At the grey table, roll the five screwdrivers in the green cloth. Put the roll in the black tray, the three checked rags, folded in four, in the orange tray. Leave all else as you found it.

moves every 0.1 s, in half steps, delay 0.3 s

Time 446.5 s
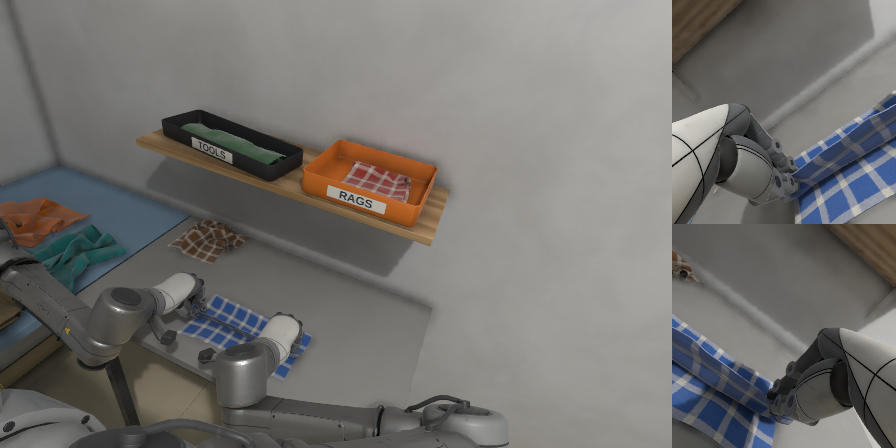C535 R496675377515592535535462585000t517544635i526554636m506551635r489551631e556618300 L445676397514592535465538414000t517458635i526448635m506449636r488448631e346630385

R497516488504500498500t503525490e494512495 L495516488t503475490
R497512490504500498500t503525490 L495512490502500498500t503475490
R497508494t503525490 L497508494t503475490
Rt503525490 Lt503475490
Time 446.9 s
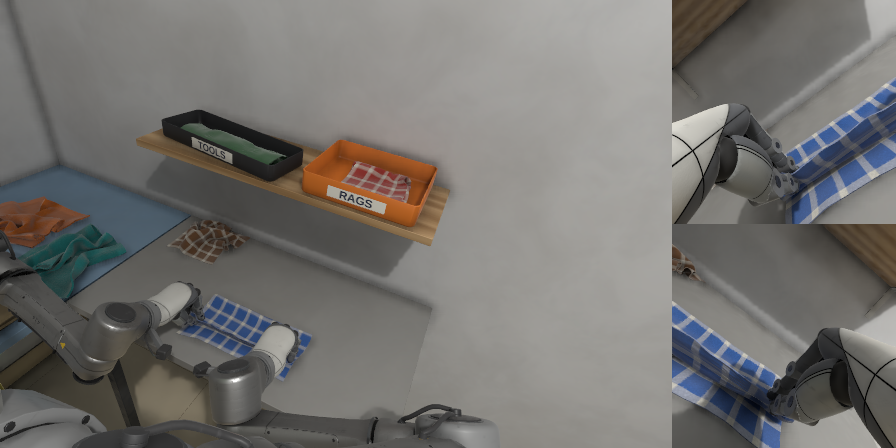C535 R495679374516591538535459584000t517544635i526554636m506551635r489551631e555621299 L444680395516591538465541416000t517458635i526449635m506449636r488448631e345633383

Rt503525490 Lt503475490
Rt503525490 Lt503475490
Rt503525490 Lt503475490
Rt503525490 Lt503475490
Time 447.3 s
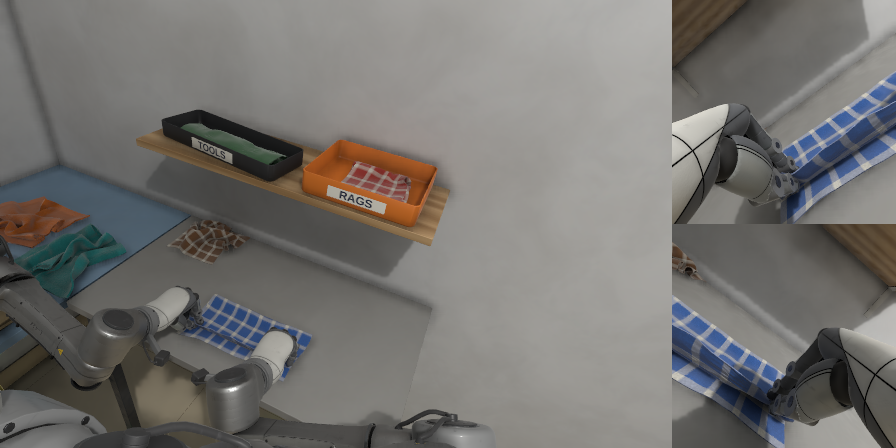C535 R495681374516591539534458584000t517544635i526554636m506551635r489551631e555622298 L444681395516591539465542416000t517458635i526449635m506449636r488448631e345634382

Rt503524490m500494497 Lt503476490m500506496
Rt501513494i498498498m501503499r500508501 Lt501486494i498503498m500498498r500493501
Rt498491499i500515501m501521502r500519502 Lt499505498i500487501m500483500r500480502
Rt496475499i500527500m500534502r500531501 Lt497519499i500477501m500478500r500476501
Rt495472499i499526499m500526500r500521499 Lt496523500i500477500m500476500r500484499
Rt497481499i499518498m499514498 Li499483499m500485500r500490499
Rt499493500r500505499 Lt499506500i499492499m500493500r500494499
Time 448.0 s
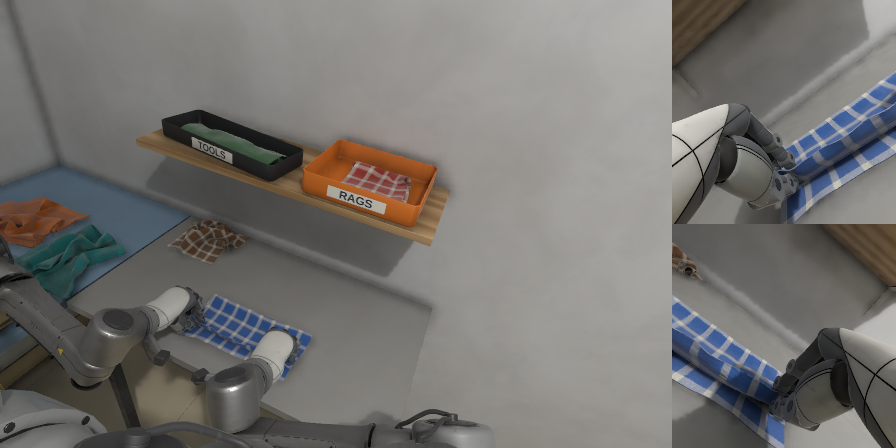C535 R495681374516591539534458584016t516536634i526566637m507570637r489570633e555622298 L444681395516591539465542416011t516462633i526437636m506435635r488431633e345634382

Ri499502500m500501500 Li499497500
hold
hold
hold
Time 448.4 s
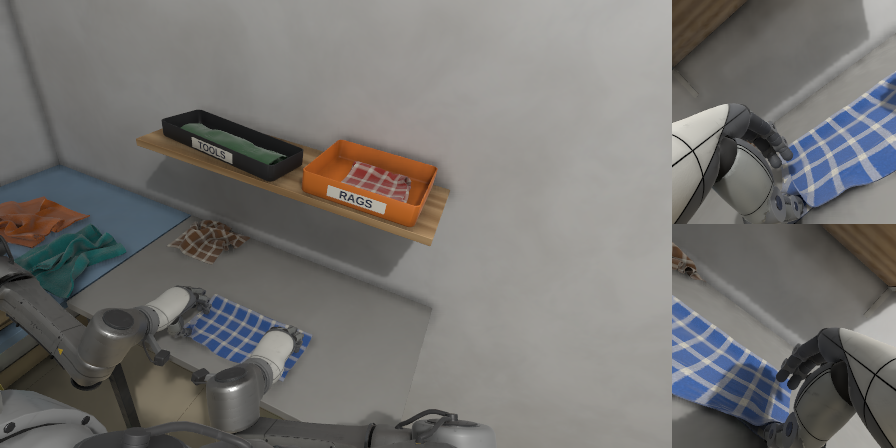C535 R495681374516591539534458584051t513517634i525584635m506584635r488583631e555622298 L444681395516591539465542416042t514479634i525420635m506420635r488420631e345634382

hold
L498498498
R498498498
R498498496
L498498498
L498496496
hold
R498496498
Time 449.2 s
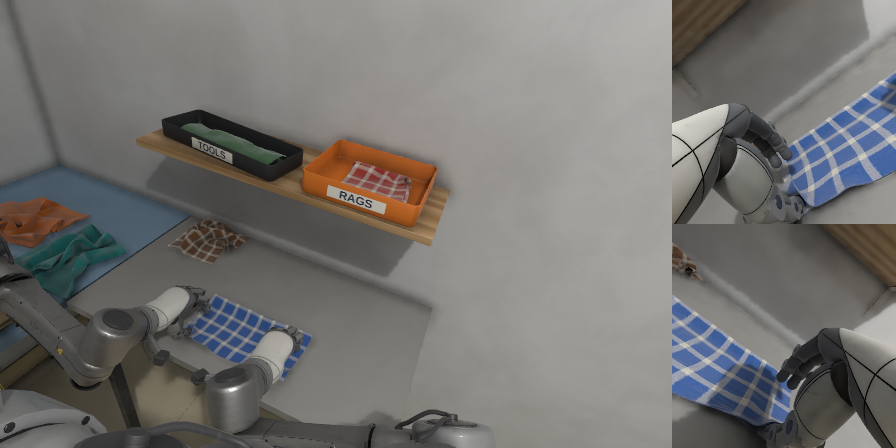C535 R495681374516591539534458584050t513517634i524584635m507584636r488584631e555622298 L444681394516591539465542416042t514478634i525420635m506420635r488420631e344634382

hold
R498496496 L498498498
R498496496 L498496496
R498492496 L498492496
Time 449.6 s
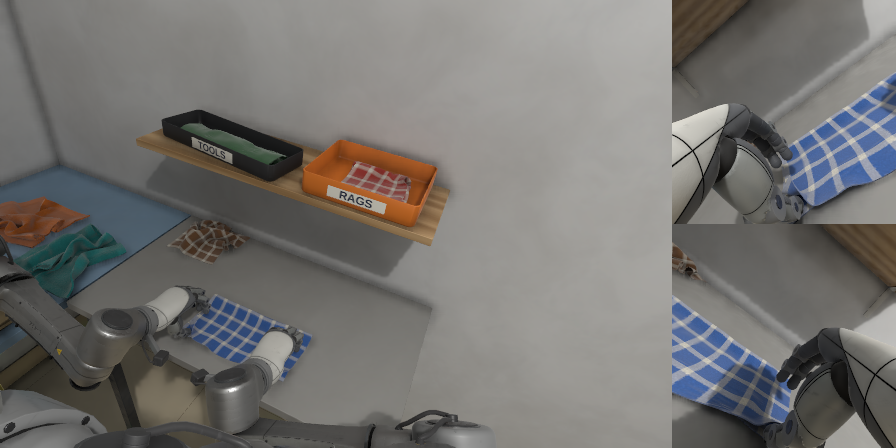C535 R494680373516591539534458584050t513517634i524584635m507584636r488584631e555622298 L444681394516591539465542416042t514478634i525420635m506420635r488420631e344634382

R498486496498500502500 L499486494
R497482494 L499482494498500502500e503490510
R499480494496500502500 L498478496e503486512
R498476496 L498476498496500502500
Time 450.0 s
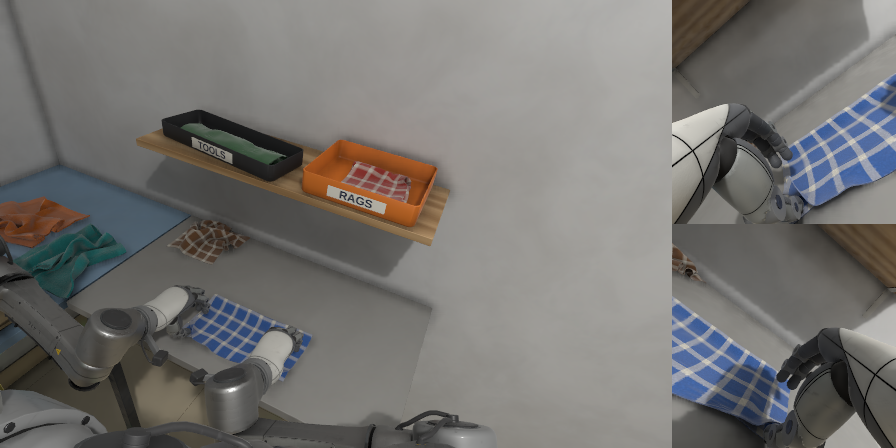C535 R494679373516591538535458584050t513517634i524584635m507584636r488584631e555621298 L444679394516591539465542416042t514478634i525420635m506420635r488420631e344634382

R498472498496500502500 L498474496494500501500
R496472498494500501500 L498470496494500501500
R498470498494500501500e507478511 L498470496496500504500
R500470498494500501500e507476511 L498470498496500504500
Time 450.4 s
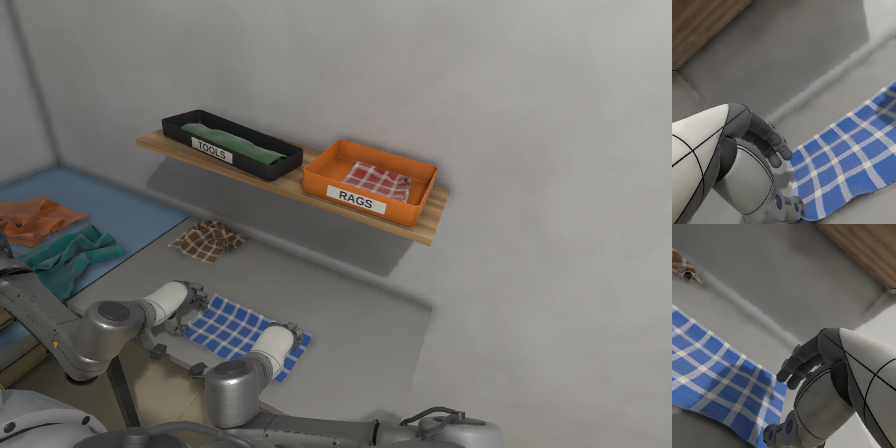C535 R494674372515592536535461585050t513517634i524584635m507584636r488584631e556619298 L443675393515592536465539415042t514478634i525420635m506420635r488420631e344631384

R500476498496500502500e507480509 L500476498496500502500
R498482498 L500482500
R498490498498500500500 L498490500498500500500
hold
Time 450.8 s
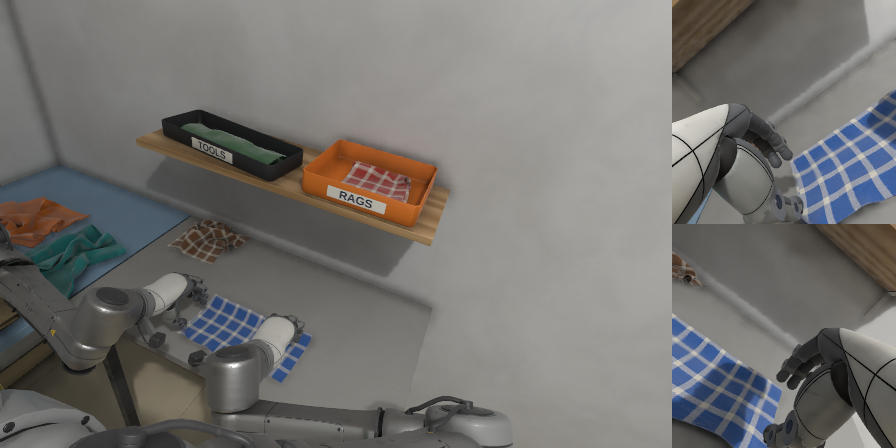C535 R494669372514594532536465587050t513517634i524584635m507584636r488584631e558615300 L443669393513594533464535414042t514478634i525420635m506420635r488420631e345629386

R500498500500500500500
L500498498
hold
R498498498
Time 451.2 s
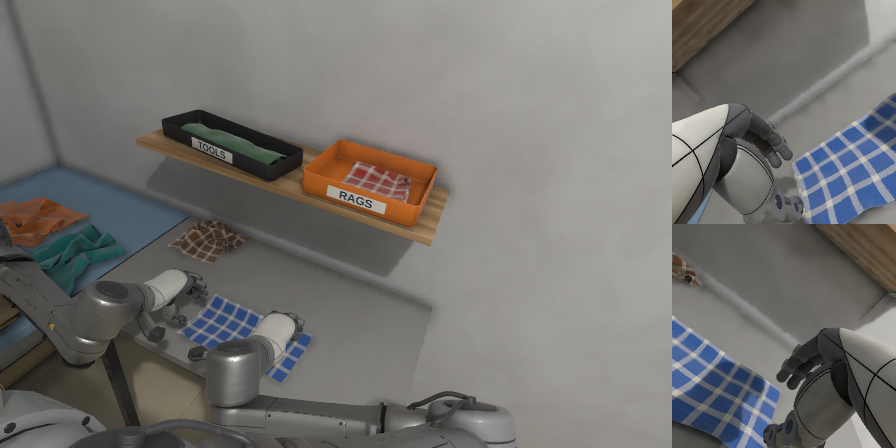C535 R494668372513594531536466587050t513517634i524584635m507584636r488584631e558614300 L443668393513594532464534413042t514478634i525420635m506420635r488420631e345628386

hold
L500498498
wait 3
R496498502498494500500 L493496507500500502500
R494498505496486498500 L486494517498500502500
R489498509494476495500 L478492526494500501500e473468512
